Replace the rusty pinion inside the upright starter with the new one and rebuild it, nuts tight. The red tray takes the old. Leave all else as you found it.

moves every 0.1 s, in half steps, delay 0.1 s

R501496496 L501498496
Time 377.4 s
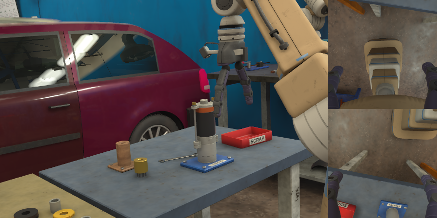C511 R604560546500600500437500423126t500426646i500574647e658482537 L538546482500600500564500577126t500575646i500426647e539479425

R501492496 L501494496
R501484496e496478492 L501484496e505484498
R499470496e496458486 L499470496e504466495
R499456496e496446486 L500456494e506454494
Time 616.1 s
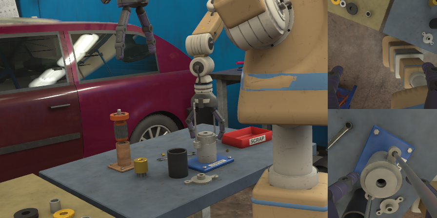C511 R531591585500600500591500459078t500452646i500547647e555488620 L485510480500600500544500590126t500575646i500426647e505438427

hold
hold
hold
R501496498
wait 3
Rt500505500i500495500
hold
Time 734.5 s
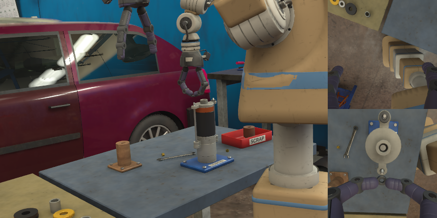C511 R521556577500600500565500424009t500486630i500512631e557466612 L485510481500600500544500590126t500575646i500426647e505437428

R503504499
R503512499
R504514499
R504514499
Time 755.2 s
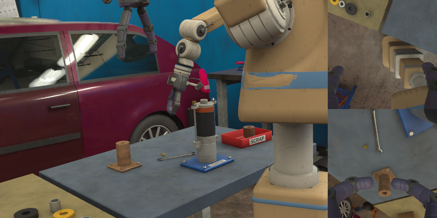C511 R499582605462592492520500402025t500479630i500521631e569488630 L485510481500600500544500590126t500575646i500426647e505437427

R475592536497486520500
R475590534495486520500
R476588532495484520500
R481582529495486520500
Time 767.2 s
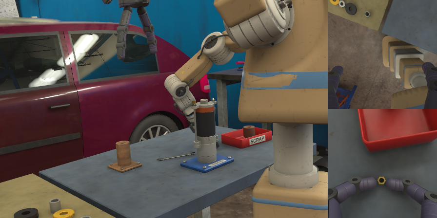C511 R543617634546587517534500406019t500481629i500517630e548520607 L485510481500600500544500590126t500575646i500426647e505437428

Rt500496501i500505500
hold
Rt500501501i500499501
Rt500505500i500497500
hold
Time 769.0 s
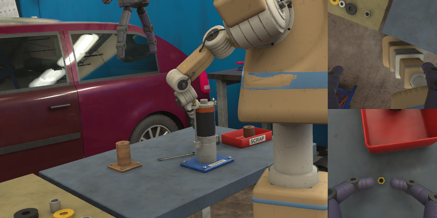C511 R543614634540590517540500409021t500481630i500519631e553512617 L485510481500600500544500590126t500575646i500426647e505437427

R505498498492484516500
R504498499490484516500e542492538
R502498501490484516500
R503498499490482516500e542498532
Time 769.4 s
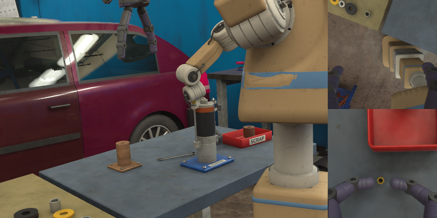C511 R543614634526595516553500415021t500481630i500519631e562509626 L485510481500600500544500590126t500575646i500426647e505437427

R503498499490482516500
R504498499490482516500e541500527
R503498499489482513500
R503500499489482513500
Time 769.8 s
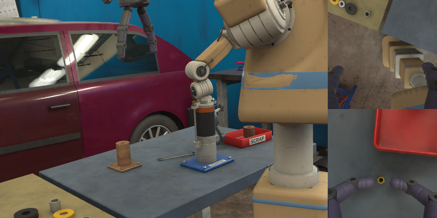C511 R543614634515598512562500422021t500481630i500519631e572508632 L485510482500600500544500590126t500575646i500426647e505437428

R502500501489484513500
R504500499489484513500
R503498499487484512500
R503498499487486512500
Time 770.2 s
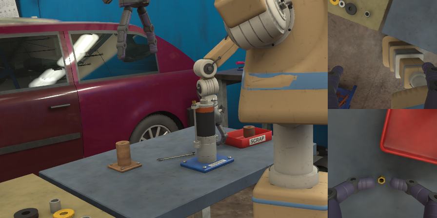C511 R543615634504600505572500430021t500481630i500519631e580507635 L485510482500600500544500590126t500575646i500426647e505437428

R502498501493492508500
hold
hold
hold
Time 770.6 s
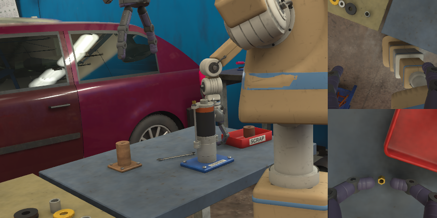C511 R543615634500600500575500434021t500481630i500519631e582507636 L485510482500600500544500590126t500575646i500426647e505437428

hold
R501496496
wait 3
R499504497
R497508497498500499500
R499508497
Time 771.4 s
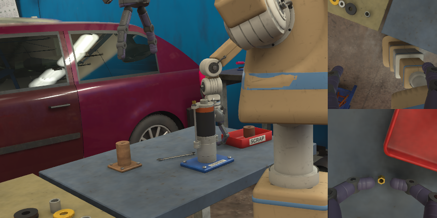C511 R542617634500600500575500434021t500481630i500519631e582508636 L485510482500600500544500590126t500575646i500426647e505437428

R499506496
hold
R501500498
hold
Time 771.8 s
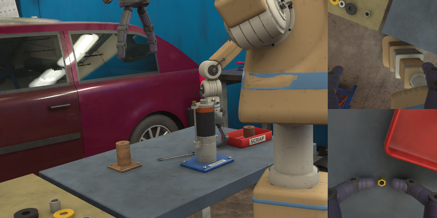C511 R542617633500600499575499434021t500481630i500519630e581509636 L485510482500600500544500590126t500575646i500426647e505437428

Rt500499501
Rt500505501i500495501
Ri500495500
Ri500495500
R503498497t500503500i500495500
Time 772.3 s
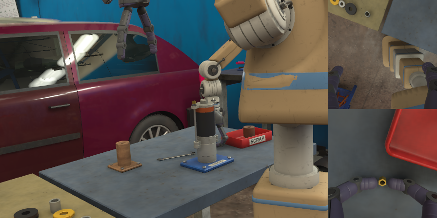C511 R542617634500600499575500434012t500486630i500514630e581509636 L485510482500600500544500590126t500575646i500426647e505437428

R503498497i500495500
Rt500503500i500495500
Rt500499499i500499499
Rt500501498i500496497
hold
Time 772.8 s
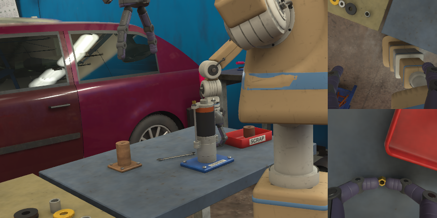C511 R542618633500600499575499434008t500486629i500511630e581509636 L485510482500600500544500590126t500575646i500426647e505437428

Rt500503499i500496498
Ri500496499
hold
R501498498
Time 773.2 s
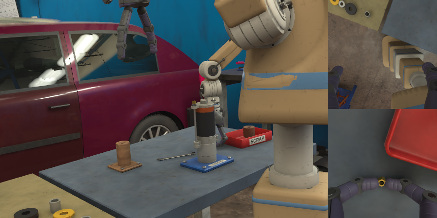C511 R542618633500600499575499434007t500487629i500510630e581509636 L485510482500600500544500590126t500575646i500426647e505437428

Rt500503499
hold
hold
R501492498
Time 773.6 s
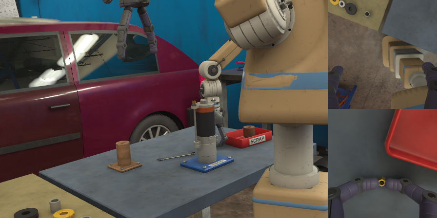C511 R542618634500600499575499434007t500487629i500510630e581509636 L485510482500600500544500590126t500575646i500426647e505437428

R503484497
R503472499
R501462498
R501454498
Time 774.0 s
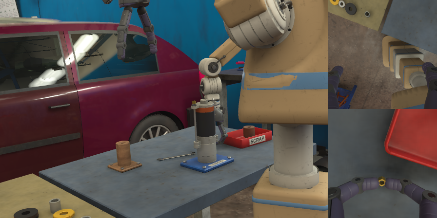C511 R542613634500600499575500434007t500487629i500511630e583506637 L485510482500600500544500590126t500575646i500426647e505437428

R501450496
R500448494500498500500
R500446489500496500500
R500446483500492500500
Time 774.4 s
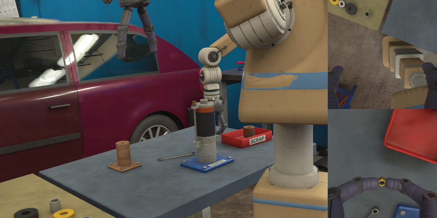C511 R542602633500600499576500435007t500487629i500511630e586500638 L485510482500600500544500590126t500575646i500426647e505437428

R501444475500488500500
R499430461501482498500
R497414448501476498500
R495408441500472500500e490448492
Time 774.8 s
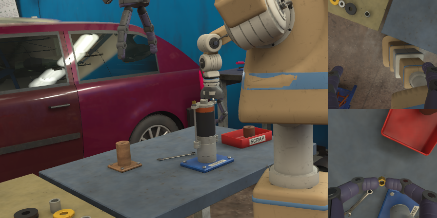C511 R542588625499600500584500446007t500487629i500511630e587493638 L485510482500600500544500590126t500575646i500426647e505437428

R497404437498468499500e489440490
R497404437499468497500e481432483
R497404437499470497500e480428478
R497406437499470497500e482422472
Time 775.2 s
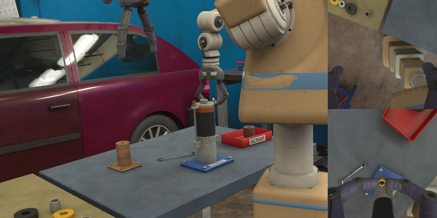C511 R541568613499600500594501466007t500487629i500511630e585479635 L485510482500600500544500590126t500575646i500426647e505437428

R497412431499468497500e480426467
R495436420500468500500
R494464415498472499500
R496492435499480497500
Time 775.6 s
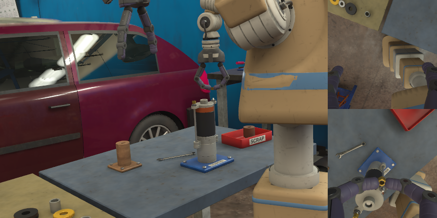C511 R539554597499600500599501488007t500487629i500511630e580467628 L485510481500600500544500590126t500575646i500426647e505437428

R499510461499490497500
R500510483
R502504494497498501500
hold
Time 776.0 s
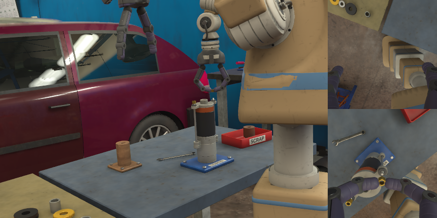C511 R539556592500600500600500493007t500487629i500511630e575467627 L485510481500600500544500590126t500575646i500426647e505437428

Ri500495497
hold
R501504498
R503510497
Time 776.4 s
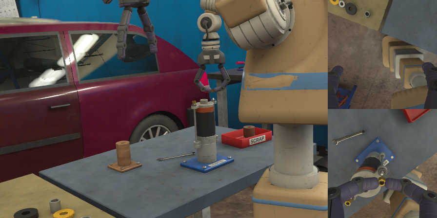C511 R539557592500600499600500493006t500487629i500510630e575468627 L485510481500600500544500590126t500575646i500426647e505437428

R503514497
R503514497
R503512499
R501506498
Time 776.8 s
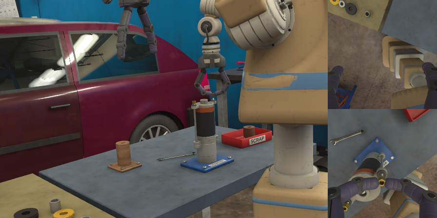C511 R539560592500600499600500493006t500487629i500510630e574470627 L485510481500600500544500590126t500575646i500426647e505437428

R501502498
hold
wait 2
R503498499
R503500499
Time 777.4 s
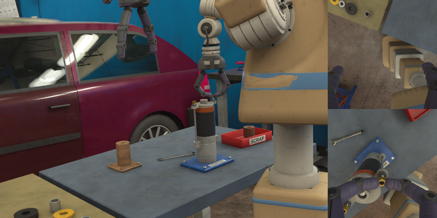C511 R539561592500600499600500493006t500487629i500510630e574470627 L485510481500600500544500590126t500575646i500426647e505437428

R503502499
R503502499
R503502499
R503502499
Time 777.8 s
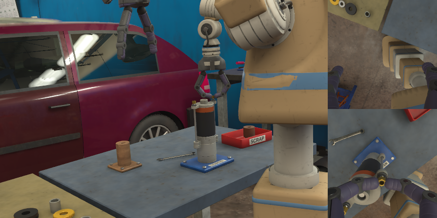C511 R539562592500600499600500493006t500487629i500510630e574471627 L485510481500600500544500590126t500575646i500426647e505437428

hold
hold
R503498499
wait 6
R502498501502544501500
R502498501500588500500e497498497
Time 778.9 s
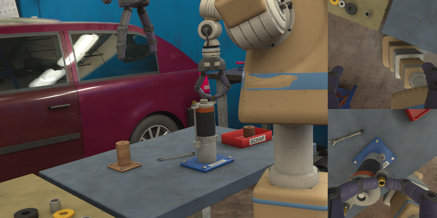C511 R539562592500600500598500481007t500487629i500510630e573471627 L485510481500600500544500590126t500575646i500426647e505437428

R503498499500604500500
R503498499500606500500
R502500501500606500500
R502500501500606500500
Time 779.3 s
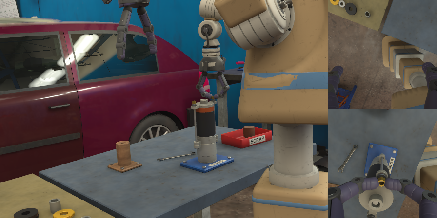C511 R539562592500600500564500423006t500487629i500510630e573471628 L485510481500600500544500590126t500575646i500426647e505437428

R502498501500606500500e498502499
R502498501500600500500
R503498499500564500500
hold
